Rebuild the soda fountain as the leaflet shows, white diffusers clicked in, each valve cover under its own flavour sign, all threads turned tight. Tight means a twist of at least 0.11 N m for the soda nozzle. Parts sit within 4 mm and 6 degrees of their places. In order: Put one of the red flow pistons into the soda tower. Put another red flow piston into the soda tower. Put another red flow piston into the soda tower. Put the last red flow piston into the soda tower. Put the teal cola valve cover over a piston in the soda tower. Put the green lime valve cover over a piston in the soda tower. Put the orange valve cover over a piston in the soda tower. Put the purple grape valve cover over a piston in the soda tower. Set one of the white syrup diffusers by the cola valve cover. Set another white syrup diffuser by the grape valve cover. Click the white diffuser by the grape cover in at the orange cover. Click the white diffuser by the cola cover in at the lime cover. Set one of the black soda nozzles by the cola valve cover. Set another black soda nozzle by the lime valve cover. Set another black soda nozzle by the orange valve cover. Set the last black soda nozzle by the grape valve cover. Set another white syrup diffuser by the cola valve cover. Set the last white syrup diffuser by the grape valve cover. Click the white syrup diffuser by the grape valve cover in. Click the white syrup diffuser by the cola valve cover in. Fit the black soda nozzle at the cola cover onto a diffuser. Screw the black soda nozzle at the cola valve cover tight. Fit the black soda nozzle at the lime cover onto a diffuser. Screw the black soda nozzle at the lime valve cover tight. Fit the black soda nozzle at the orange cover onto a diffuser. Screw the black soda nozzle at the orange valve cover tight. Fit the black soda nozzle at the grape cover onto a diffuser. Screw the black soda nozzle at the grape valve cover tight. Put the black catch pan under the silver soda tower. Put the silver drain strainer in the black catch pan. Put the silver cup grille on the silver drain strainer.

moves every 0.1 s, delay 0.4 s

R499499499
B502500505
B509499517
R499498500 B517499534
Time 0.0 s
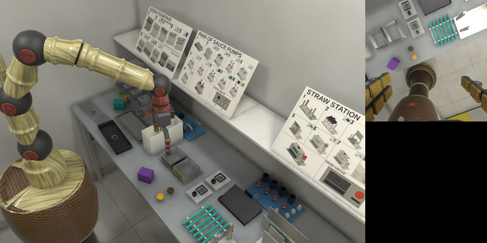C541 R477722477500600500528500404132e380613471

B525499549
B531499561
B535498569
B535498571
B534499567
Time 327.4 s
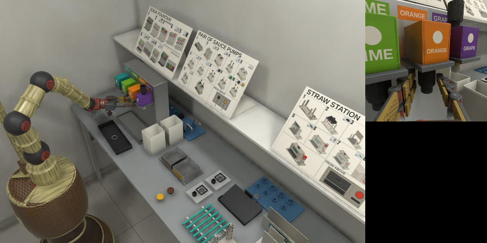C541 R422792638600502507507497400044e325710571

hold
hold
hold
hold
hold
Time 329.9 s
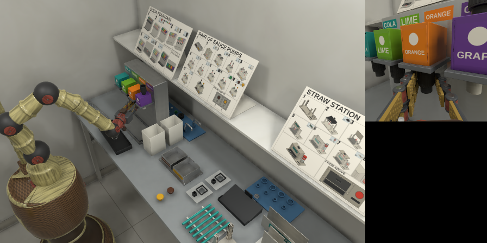C541 R424791635532503595595498468033e340708544

R500497499500501500500
hold
hold
R500499499
R499498499500506500500
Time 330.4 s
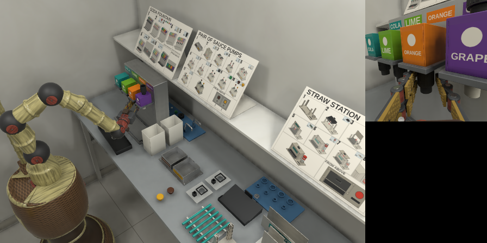C541 R424791634526502597597498474043e344709544

R498498500500513500500
R496497501500521500500
R496498501500526499500
R496499500500528499500
R497500500499528500500
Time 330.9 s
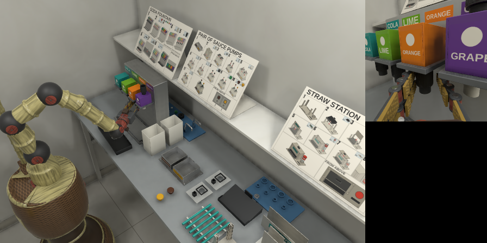C541 R425791635531502595595498469043e343708544

R498500501499527501500
R498499501500526500500
R498500501500527500500
R498499501499527500500
R498499501499529500500
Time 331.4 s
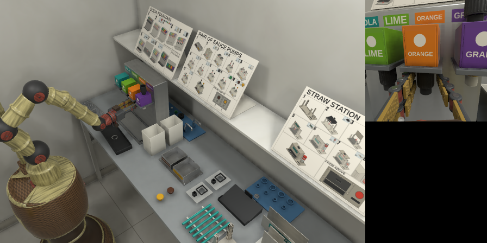C541 R423790636569502572572498431043e327706545

R499499501500532499500
R498499502500530499500
R498499502499524500486
R498498500500516500500
hold
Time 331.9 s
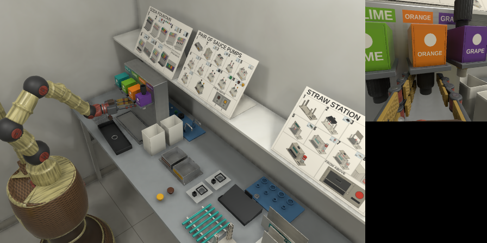C541 R422791637595502532532498405043e324707556

hold
hold
hold
R500499499
hold
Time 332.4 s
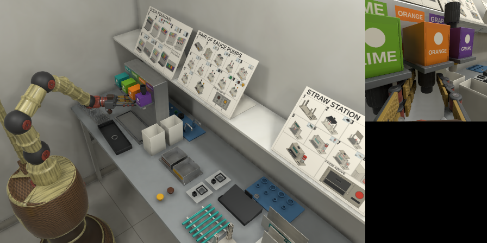C541 R422791638600502502502497400043e325712572

hold
R500499498500496500495
R501498497500489500500
R501498497500480500500e500488473
R502498496500473501500
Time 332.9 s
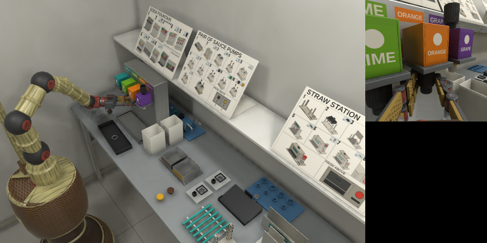C541 R422791638600502502502498400034e325712572

R502498496500470501500
R502498496500472500500
R502498496500474500500
R502497497500475500500
R501497496500475500500
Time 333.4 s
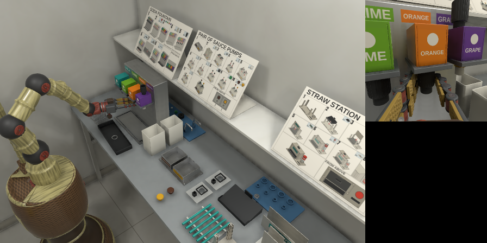C541 R422791637594502534534498406034e324707561

R501497496500475500500
R501497496500474500500
R502497496500472500500
R503497497500474500500
R503497497501478500500
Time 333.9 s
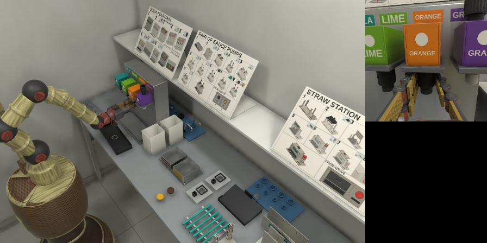C541 R423791636567502574574498433034e326706546

R501497497501486499500
hold
R500497497500499499500
hold
hold
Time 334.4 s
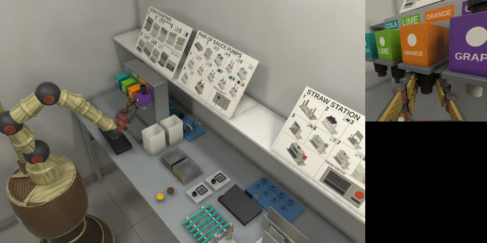C541 R424791635529503596596499471034e341708544

R500497497500500500511
hold
hold
hold
hold
hold
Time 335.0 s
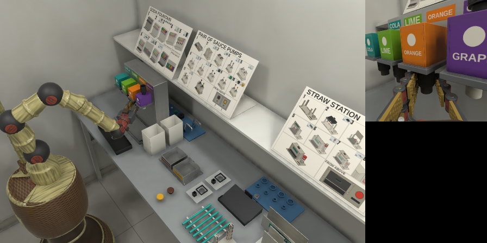C541 R424791635526503596597499474033e344709544

R499498497
R495498484501501499500
R489497469501503500500
R480494458501509500500
R475487455501515500503
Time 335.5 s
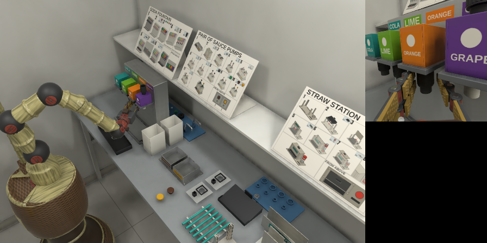C541 R424791635526503596596499474044e344709544

R478477461501520500500
R489466471500522500504
R506452482500524499500
R521442490501526499500
R528444497501525500500
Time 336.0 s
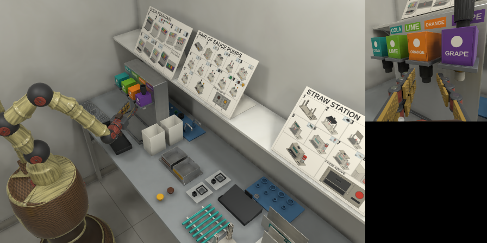C541 R418789619537501593593499463044e332704537

R528455503501521501500
R524474508500513501500
R518488510
R510496506
R503497501
